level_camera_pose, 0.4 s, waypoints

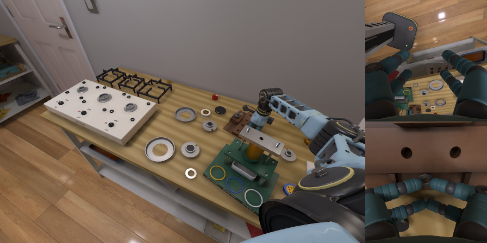R 357 616 525, 0 100 0, 66 0 75, 9, tips 18 -12 109, 19 13 109, -19 7 109, -19 -7 109. L -331 243 24, 0 100 0, -74 0 67, 49, tips 19 33 131, 19 -33 131, -19 -33 131, -19 33 131. Base. Head -29 46. Camera 613, 0 72 70, 100 0 0
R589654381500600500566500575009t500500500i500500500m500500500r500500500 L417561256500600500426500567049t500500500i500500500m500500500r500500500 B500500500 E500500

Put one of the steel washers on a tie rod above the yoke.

R589650381500600500566500575000t500503499i500496498m500498498r500503498 L417561256500600500425500566050 E501500
